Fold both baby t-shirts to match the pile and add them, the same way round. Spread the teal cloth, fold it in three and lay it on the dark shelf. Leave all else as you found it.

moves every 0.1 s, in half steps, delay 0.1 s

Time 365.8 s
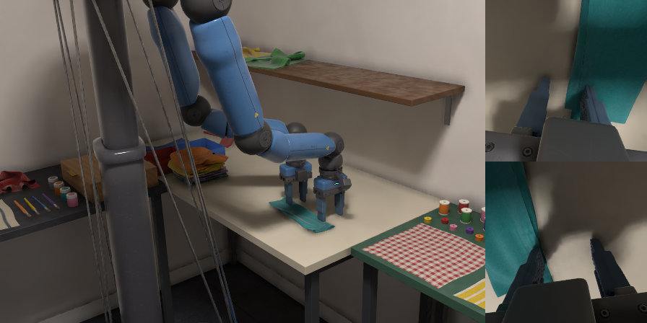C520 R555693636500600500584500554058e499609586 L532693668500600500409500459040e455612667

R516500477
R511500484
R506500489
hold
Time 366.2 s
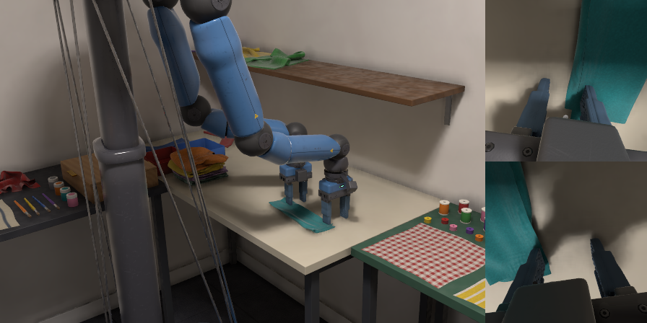C520 R558693631500600500584500554058e499609584 L532693668500600500409500459040e455612667

hold
hold
R500502500 L500492500500500498500
R500504500 L498482498
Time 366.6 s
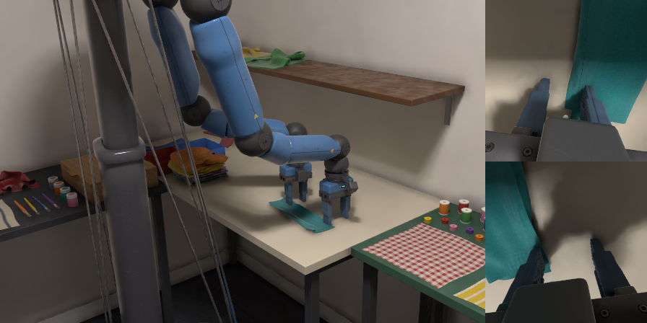C520 R559693631500600500584500554058e499609584 L532693668500600500409500459040e455612667

L498476498500500498500
L497474496502500498500
L490478492503500495500
L480484483504498491500
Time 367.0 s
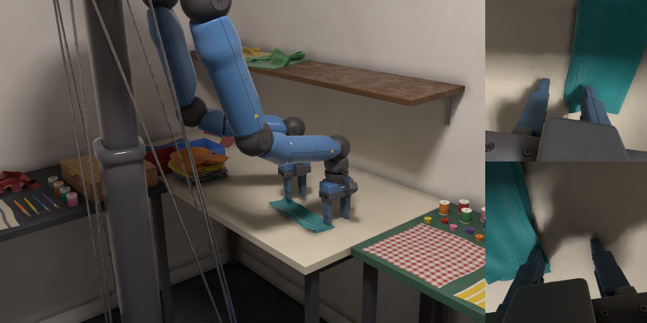C520 R559693631500600500584500554058e499609584 L531689668501600501409502459040e452612667

L469488475506496489500
L459490469508496486500
L459492469507498484500
L464496470507498482500
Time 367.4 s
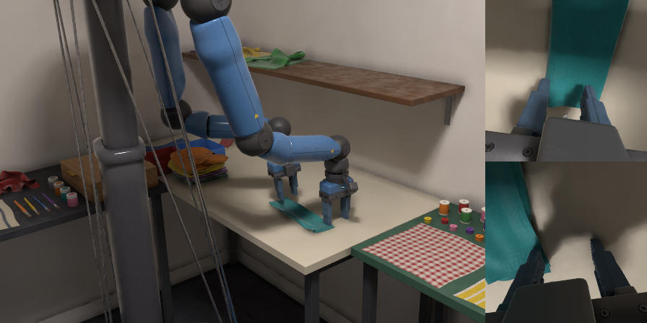C520 R559693631500600500584500554058e499609584 L523685662511599506411513457040e440614666

L471502475507496484500
L475508478507494484500
L480512483508496486500
L486516489506496489500
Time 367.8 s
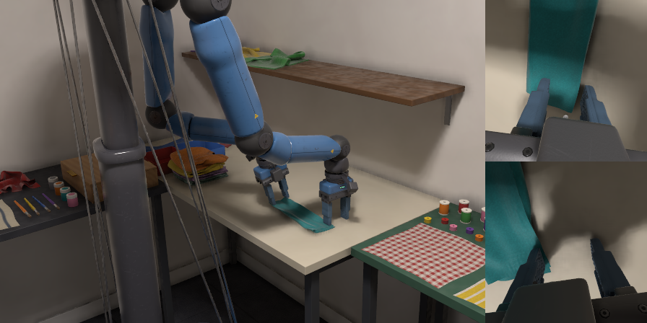C520 R559693631500600500584500554058e499609584 L517686656523596513414527456040e428613668

L493518495504498491500
L498516498503500493500
L500512498501500496500
L500510500502500498500
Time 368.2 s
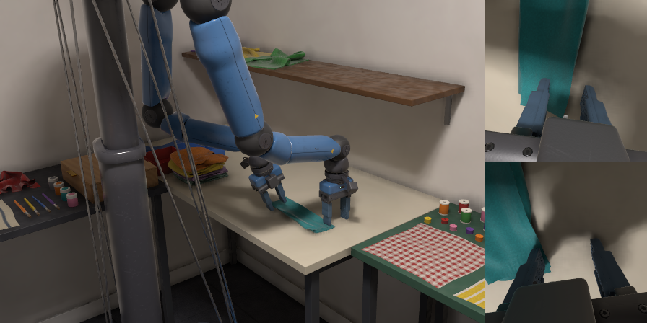C520 R559693631500600500584500554058e499609584 L515690655529594516417533455040e425613670

hold
L500500500
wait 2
L505502503498500502500
L509506504495500505500
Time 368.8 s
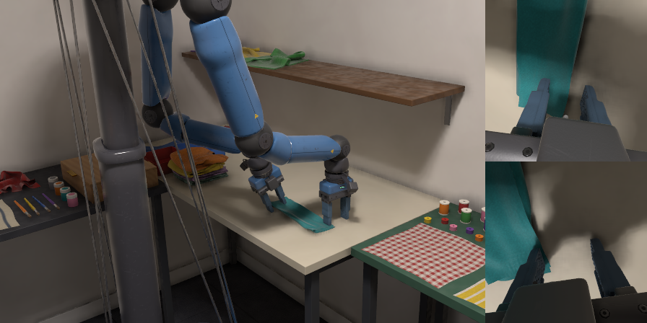C520 R559693631500600500584500554058e499609584 L515691655530594516417534456040e425613670

L513504506497500505500
L514502508499500504500
L514500508
L511500506
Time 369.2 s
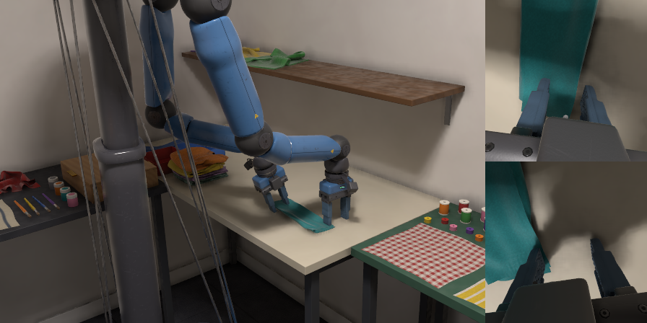C520 R559693631500600500584500554058e499609584 L518692657527595514416530455040e428613669

L507498505503500495500
L505492503506500491500
L502488502508500486500
L502486502509500482500
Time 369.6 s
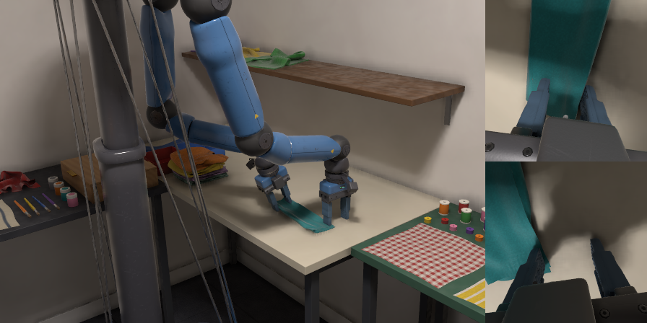C520 R559693631500600500584500554058e499609584 L520691658530594516417534456040e429613669

L502486502511500482500
L504488501509500484500
L507486503507500484500
L505486503509500484500
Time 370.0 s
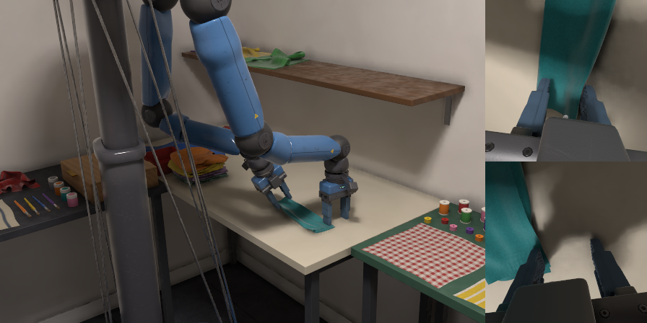C520 R559693631500600500584500554058e499609584 L521688658542588523422548458040e424613671

L505486503511500482500
L507486503511500482500
L507488503507500484500
L505492503506500487500
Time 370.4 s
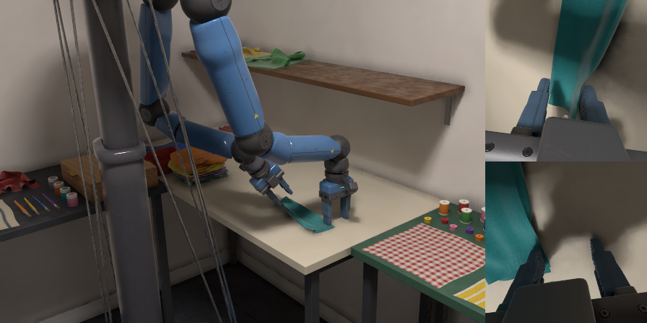C520 R559693631500600500584500554058e499609584 L522685659553580529430560462040e422612673

L502496502
L500498500502500498500
hold
hold
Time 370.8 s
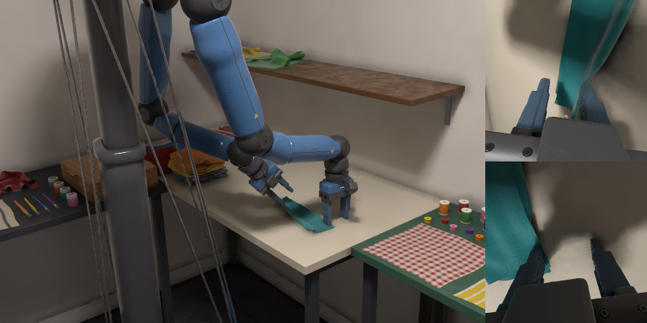C520 R559693631500600500584500554058e499609584 L523684659558575531434566464040e421612674

L502504502500500500478
L507508503
L505510503
L500512502
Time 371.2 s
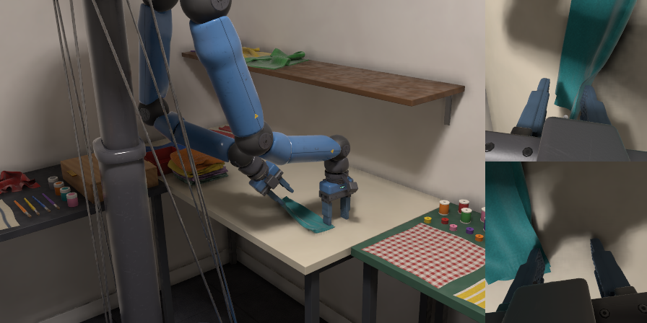C520 R559693631500600500584500554058e499609584 L523685659558575531434566464040e422612674

L496512499
L493510495
hold
L498500498
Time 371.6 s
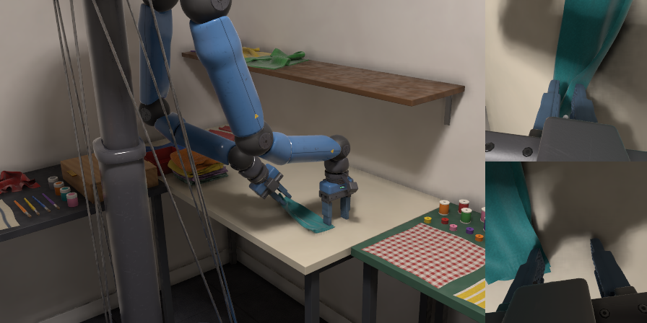C520 R559693631500600500584500554058e499609584 L523687659558575531434566464018e422612673

hold
hold
L500502500496500509482
L498504500491500518500
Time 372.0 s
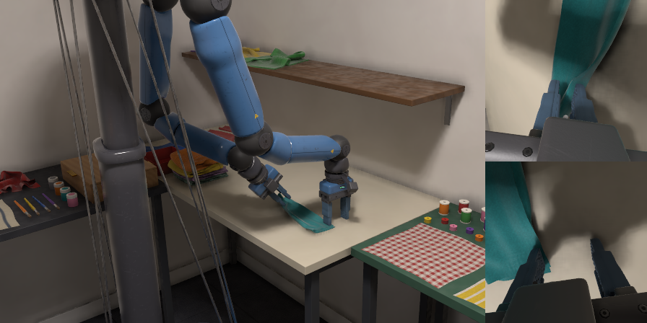C520 R559693631500600500584500554058e499609584 L522687659557576531433565464018e422612674

L498506498489500518500
L495508495491500516500
L493506495
L493502497
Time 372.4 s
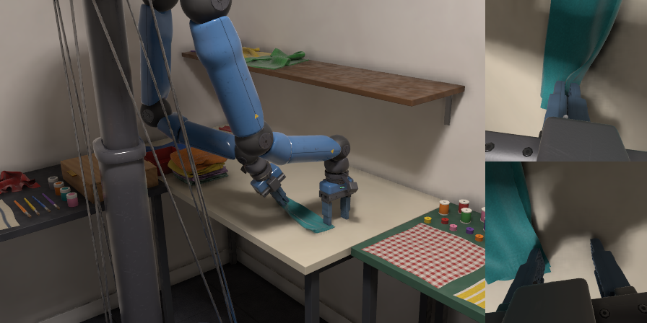C520 R559693631500600500584500554058e499609584 L522689658547585525426553460003e424613672

L494502499
hold
hold
hold
R500492498502500500482 L500498498
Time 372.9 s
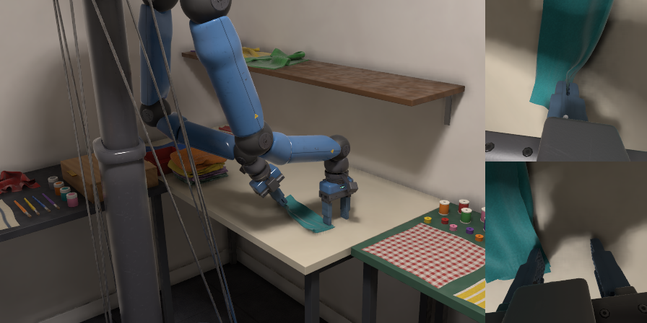C520 R559693631500600500584500554058e499609584 L521689658547585525426553460002e423613672

R498482498 L497498496502500498500
R496476499502500498500 L493496497
R494472499501500496500 L491496496503500495500
R487476494501502496500 L491496496503500493500
